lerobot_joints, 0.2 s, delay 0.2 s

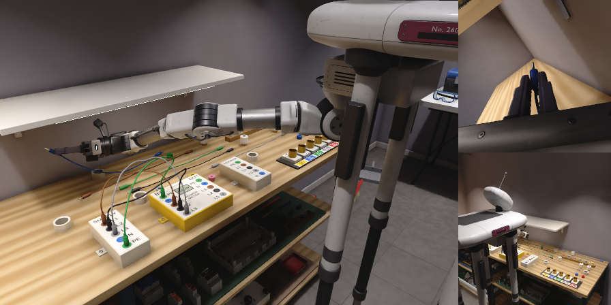R joints -43 91 135 40 161 68 -99, 894 544 163, 26 96 10, 90 -21 -38, 12. Torso joints 675. Base. Camera -162 810 611, 64 -63 -43, -70 -71 0
{"j1.pos": -43.3, "j2.pos": 90.5, "j3.pos": 135.3, "j4.pos": 39.9, "j5.pos": 160.7, "j6.pos": 68.1, "j7.pos": -99.5, "grip.pos": 10, "t1.pos": 674.9, "forward.pos": 0.0, "left.pos": 0.0, "turn_left.pos": 0.0}

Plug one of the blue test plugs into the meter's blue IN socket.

{"j1.pos": -50.3, "j2.pos": 101.7, "j3.pos": 141.7, "j4.pos": 63.2, "j5.pos": 154.0, "j6.pos": 75.0, "j7.pos": -67.6, "grip.pos": 0, "t1.pos": 675.5, "forward.pos": 0.0, "left.pos": 0.1, "turn_left.pos": 0.0}
